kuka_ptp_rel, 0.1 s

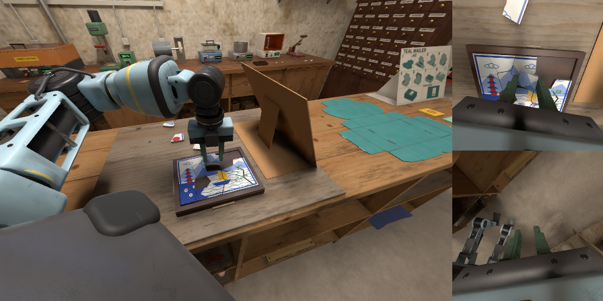R joints 135 55 -84 125 -76 99 42, 415 -230 103, 0 0 -100, 50 -87 0, 25. L joints 137 61 -93 120 99 -94 104, 450 286 71, 1 1 -100, 71 -71 0, 37. Torso joints 298. Base. Head 38 41. Camera 213 52 387, 59 46 -66, 61 -79 0

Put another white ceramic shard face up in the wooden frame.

R: PTP_REL {A1 -0.46, A2 0.04, A3 -0.29, A4 0.11, A5 -0.44, A6 -0.33, A7 -0.04}
L: PTP_REL {A1 -0.31, A2 0.10, A3 -0.81, A4 0.97, A5 -0.62, A6 1.01, A7 4.25}
L: GRIP(27.1)
SET_torso({t1 3.5})
